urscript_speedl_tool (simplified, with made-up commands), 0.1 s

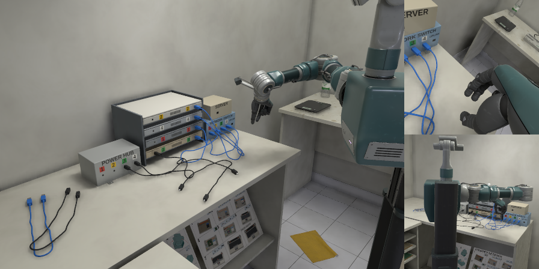R 221 476 1318, -18 98 8, 44 1 90, 25, tips 14 27 124, 24 67 126, 6 67 125, -10 40 66, -21 39 59. Base. Camera 639, 0 38 92, 100 1 0

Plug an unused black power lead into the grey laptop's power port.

speedl(in_tool([0.010, -0.003, 0.006, 0.00, 0.00, 0.00]), a=5)
rq_move(188)
set_thumb([0.000, 0.000, 0.000])
set_index([0.000, 0.000, 0.000])
set_middle([0.000, 0.000, 0.000])
set_ring([0.000, 0.000, 0.000])
set_little([0.000, 0.000, 0.000])
set_base([0.081, -0.024, 0.49])
